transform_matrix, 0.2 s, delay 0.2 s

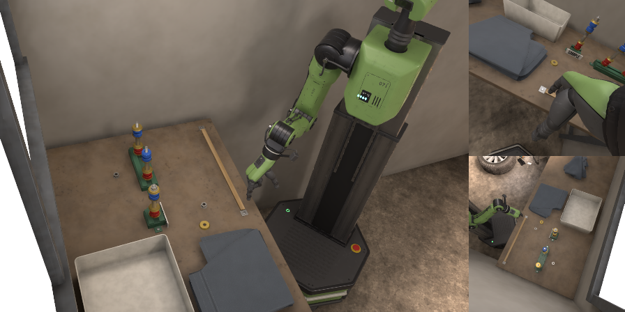R 380 -180 867, -6 29 -96, 81 -55 -22, 62, tips 15 -6 124, 15 99 126, 6 44 74, -10 40 66. Base. Camera 1355 154 2109, -62 -29 -73, -53 84 11
matrix: 0.588 0.807 -0.058 0.380 0.784 -0.550 0.289 -0.180 0.201 -0.215 -0.956 0.867; gripper: 0.062; thumb: 0.015 -0.006 0.124; index: 0.015 0.099 0.126; middle: 0.006 0.044 0.074; ring: -0.010 0.040 0.066
base: 0.000 0.000 0.000

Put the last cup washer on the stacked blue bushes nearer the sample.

matrix: 0.681 0.732 -0.012 0.465 0.704 -0.650 0.287 -0.215 0.202 -0.204 -0.958 0.857; index: 0.015 0.100 0.126
